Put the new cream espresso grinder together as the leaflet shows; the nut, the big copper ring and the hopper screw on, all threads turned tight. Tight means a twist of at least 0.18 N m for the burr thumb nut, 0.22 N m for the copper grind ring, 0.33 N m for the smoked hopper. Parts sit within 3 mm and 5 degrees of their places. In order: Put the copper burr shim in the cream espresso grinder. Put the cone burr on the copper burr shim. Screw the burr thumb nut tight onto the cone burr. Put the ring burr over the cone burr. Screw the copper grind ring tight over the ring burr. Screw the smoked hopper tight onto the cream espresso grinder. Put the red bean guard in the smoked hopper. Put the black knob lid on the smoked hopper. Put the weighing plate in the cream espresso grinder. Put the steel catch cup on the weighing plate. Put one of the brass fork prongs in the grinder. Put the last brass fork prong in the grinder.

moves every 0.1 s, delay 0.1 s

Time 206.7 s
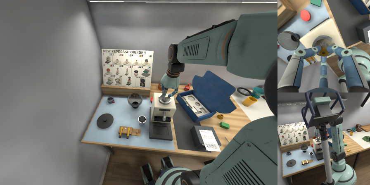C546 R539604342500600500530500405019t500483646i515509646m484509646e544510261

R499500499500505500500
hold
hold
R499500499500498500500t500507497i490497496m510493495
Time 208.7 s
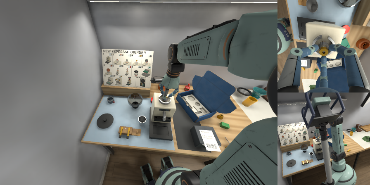C546 R539604342500600501530499596033t500475647i521512646m478513647e544510260

R500500500500448499500
R500500500500448499500
R500500500500448499500
R500500500500448499500
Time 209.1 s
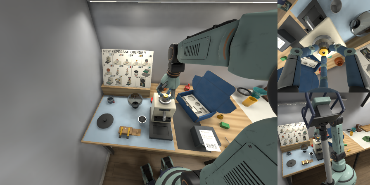C546 R539604342500600501454499589033t500475647i521512646m478513647e544510260

R500500500500447500500
R500500500500448500500
R500500500500448499500
R500500500500447499500
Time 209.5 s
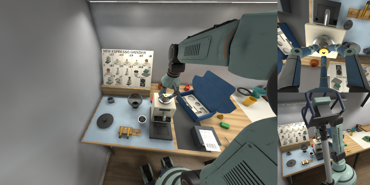C546 R539604342499600501404499529033t500475647i521512646m478513647e544510260

R500500500500449499500
R500500500500458499500
R500500500500470500500
R500500500500484500500
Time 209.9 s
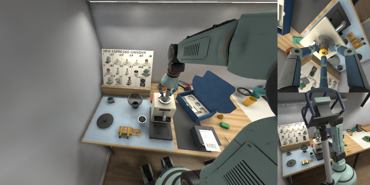C546 R539604342500600500406500467033t500475647i521512646m478513647e544510261

hold
hold
R500500500500502500500t500505500i497498501m504497500
R500500500500504500500
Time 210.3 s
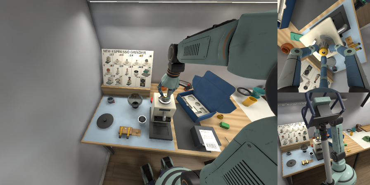C546 R539604342500600500407500464032t500476647i521512646m479512647e544510261

R500500500500508500500t500505500i496498500m505497500
R500500500500513500500t500505500i495497500m505498500
R500500500500524500500t500505500i495497500m505498500
R500500500500535500500t500500499i498499500m501500500
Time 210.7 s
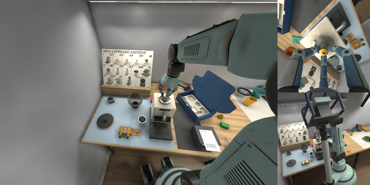C546 R539604342500600500401500485022t500481647i517509647m484510647e544510260

R500500500500541501500t500506497i492497496m507494496
R500500500500545501500t500512494i485493491m514490491
R500500500499546500500t500516493i480490488m519486488
R500500500499546500500t500515493
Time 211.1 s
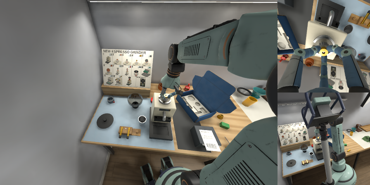C546 R539604342500600500412500548019t500483646i515508646m485510646e544510261

R500500500500547501500
R501499500500547501500i481491489m517486489
R501499500500547500500
R500500500500546500500
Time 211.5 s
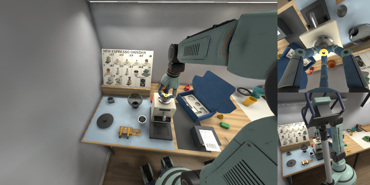C546 R539604342500600500465500594019t500483646i515509646m486510646e544510261

R500500500500546501500
R501500500500547501500
R501500500500546500500
R500500499500545500500
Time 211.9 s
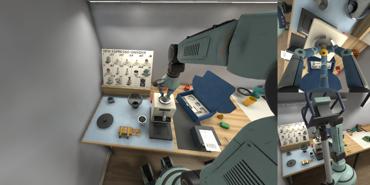C546 R539604342500600500533500594019t500483646i515509646m486510646e544510261

R500500499500536501500
R500499499500526501500m516485489
R500499499500522500500
R500500499500522500500
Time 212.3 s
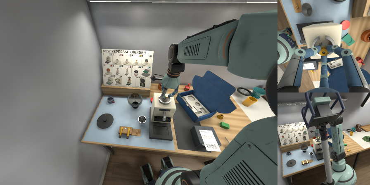C546 R539604342500600501571500570019t500483646i515509646m486510646e544510260

R500500499500522500500
R500499499500522500500
R500499499500521500500
R500500499500521501500m515484489
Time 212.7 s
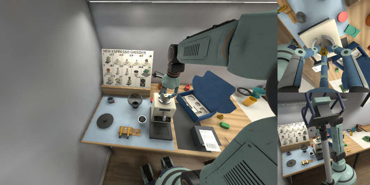C546 R539604342500600501590500543019t500483646i515508646m486510646e544510260

R500500499500522501500
R500499500500522500500
R500499500499522500500
R500499499500522500500i480493489m514482489
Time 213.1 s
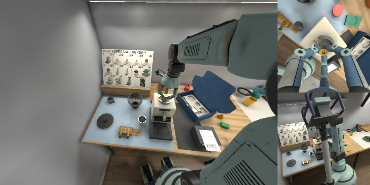C546 R539604342499600500599500512019t500483646i516507646m486511646e544510261

R500499500500521500500
R500499500500520500500
R500499500500516500500
R500499500500511500500i479495489m512481489
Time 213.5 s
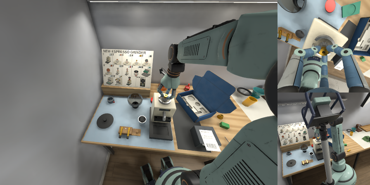C546 R539604342500600500599500484019t500482646i516507646m487511646e544510261

R500500500500508500500
R500500500500508500500m511479489
R500499500500508500500
R500500500500498500500
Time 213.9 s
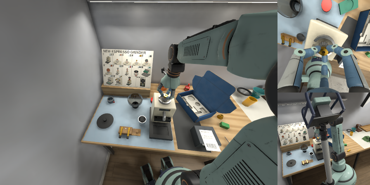C546 R539604342500600500596500472019t500482647i516507646m487511646e544510261

hold
Ri479496489m511478489
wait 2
Rt500509496i488497495m509490494
Rt500502499i498499499m501498499
Rt500498500i502501500m498501500
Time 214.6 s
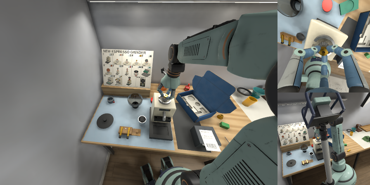C546 R539604342499600500597501477019t500482647i516508646m487511646e544510261

Rt500496500i503502500m496501500
R500500500500500500500t500495500i504503500m494501500
Rt500496500i504503500m493501500
Ri502502500m496500500
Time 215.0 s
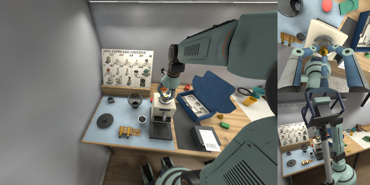C546 R539604342499600500597501477029t500477647i520510646m482512646e544510261

hold
Ri500501500
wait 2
R500499500
R500494500e500494500
R500485501e500485500
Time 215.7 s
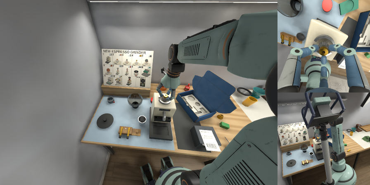C546 R539604342499600500597501477032t500475647i521512646m479512646e544510260

R500478502e500479500
R500474501e500478499
R500474501e500478498
R499478500e500478500
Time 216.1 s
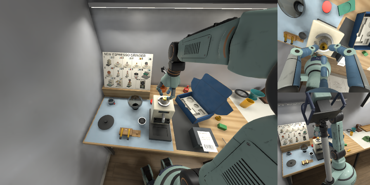C546 R539602343499600500597501477032t500475647i521512646m479512646e544509260

R499479500500500500500e500477500
R500480501e500476501
R500482500e500476502
R500487499e500476503
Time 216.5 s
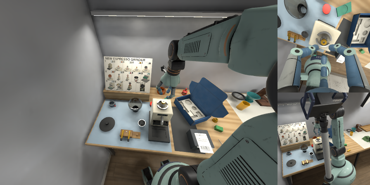C546 R539602343499600501597501477032t500475647i521512646m479512646e544509261

Re500483504
R501501499
hold
R501498497500500500500
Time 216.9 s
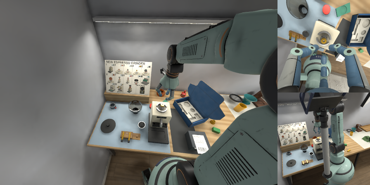C546 R539606343500600500597500477032t500475647i521512646m479512646e544510262

hold
R499499502t500498500i502501500m497501500
R495501504500498500500t500486500i513507500m487507500
R489503504500496500500t500475500i522513500m478513500
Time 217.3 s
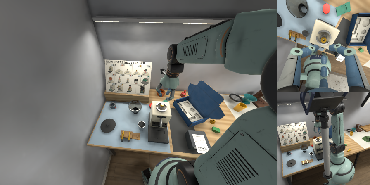C546 R538605343500600500597500477036t500474647i522513646m478513646e544510263

R477508508500493500500
R464514513500489500500m488507500
R455520518500484500500
R451524519500481500500
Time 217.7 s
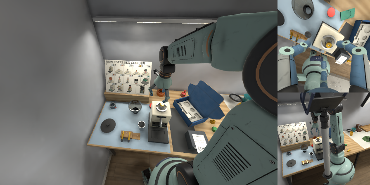C546 R527610348500600500600500491082t500451647i542525647m457525646e541512272

R449526519500479501500t500499500
R449526519501479501500
R449527519501479501500
R449528520501478501500
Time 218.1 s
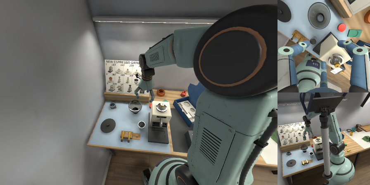C546 R504622356500600500598500522084t500450647i543525646m456525647e532518288

R450529519501478501500
R451529519500479501500
R451530519500479500500
R451531519501478501500
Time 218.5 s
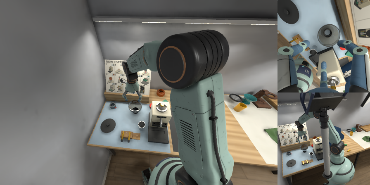C546 R483634365501600499585500552084t500450647i543525646m456525647e518530301

R452531519501478501500
R452532519501478501500
R453533518501479501500
R454534518501479501500
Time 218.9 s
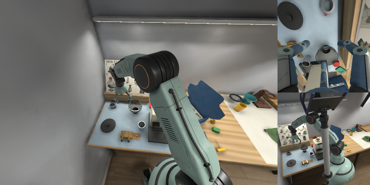C546 R462648373501600500564500577084t500450647i543525646m456525647e504547312

R455536518501479501500
R456538517500479500500
R464536515500481500500
R472534512501484501500
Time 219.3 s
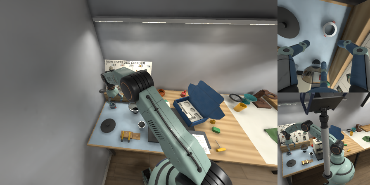C546 R443664380501600499537500593084t500450647i543525646m456525647e492571318

R483526508501489501500
R491518504501494501500
R497510502501497501500
hold
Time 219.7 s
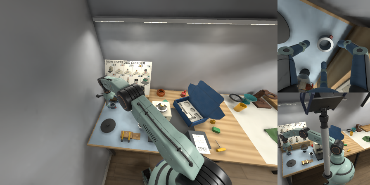C546 R436674383500600500524500597084t500450647i543525646m456525647e489582320

R500500500
hold
Rt500502500i498499500m502499500
R500503501t500505500i496497500m504497500
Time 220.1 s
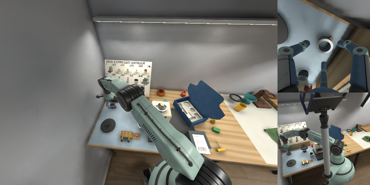C546 R436675383500600500523500597084t500450647i543525646m456525647e489582320

R500507503m504497500
R500512503t500505500i496497500m504497500
R500517502t500505500i496498500m504498500
R500517501t500505500i496498500m504498500
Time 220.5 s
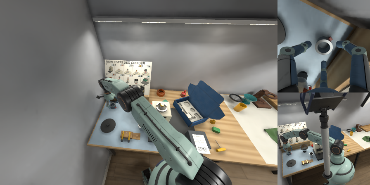C546 R436679383500600500523500597073t500456647i539522646m461522647e488586321

R500512500t500505500i496498500m504498500
R500506500t500505500i496498500m504498500
R500502500t500505500i496498500m504498500
Rt500505500i496498500m504498500
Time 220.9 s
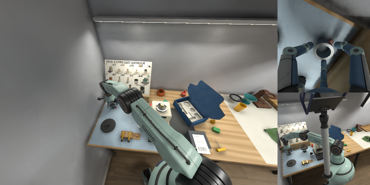C546 R436683384500600500523500597062t500462647i534520647m465520647e488589321

Rt500506500i496498500m504497500
Rt500501500i496498500m504497500
Ri496498500m501500500
Rt500505499i496498499m505497499
Rt500511497i490494497m511494497
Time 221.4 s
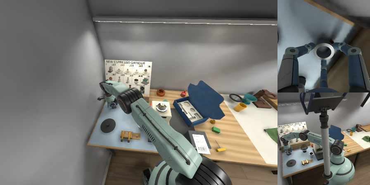C546 R436683383500600500523500597053t500466647i530517647m469518647e488589321

Rt500516495i484491494m517490494
Ri484490494m517490494
Rm517489494
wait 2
R501494499i484491494
R502486499
R506474495
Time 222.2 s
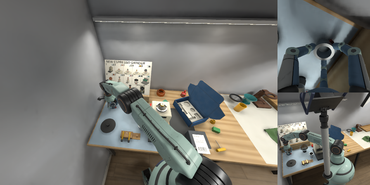C546 R436682383500600500523500597052t500467647i530517646m470518647e489586321

R514463490499499500500
R521456486499498500500
R527454482500497500500
R531456480500496500500
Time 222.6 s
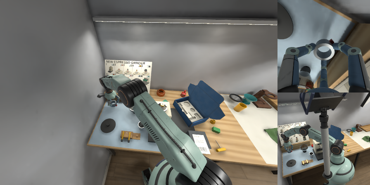C546 R443666379500600500521500598052t500467647i530517646m470518647e495563316

R533457480499496500500
R534458480499496499500
R534459480500495499500
R535460480500495499500
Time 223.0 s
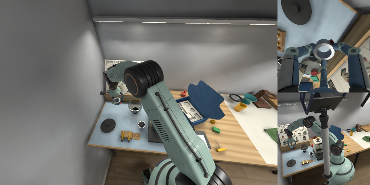C546 R457648370499600500515500599052t500467647i530517646m470518647e506541307

R536461481499495499500
R537461482499495499500
R539461483499495500500
R539462483499495500500
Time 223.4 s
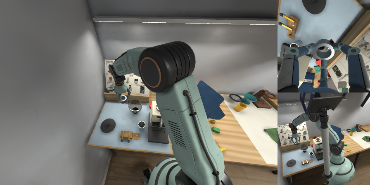C546 R473631361500600501507499600052t500467647i530517646m470518647e519526296

R539463484499496499500
R540463485499496499500
R541464485500495499500
R542465485500495499500
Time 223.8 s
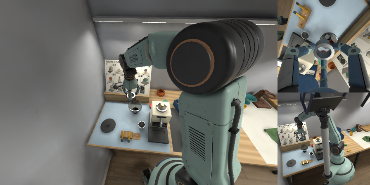C546 R490615354499600500500500600052t500467647i530517646m470518647e531516283

R543465486499495499500
R545467488499495499500
R547470489500495499500m516488493
R549476489500495499500
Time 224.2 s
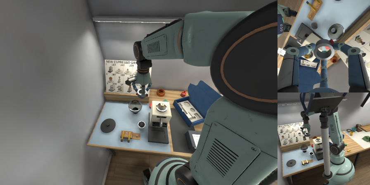C546 R509601348499600500493500600052t500467647i530517646m469518647e540511269

R551482490499495499500
R548497492499496499500
R543513495500496499500
R533530498500496499500
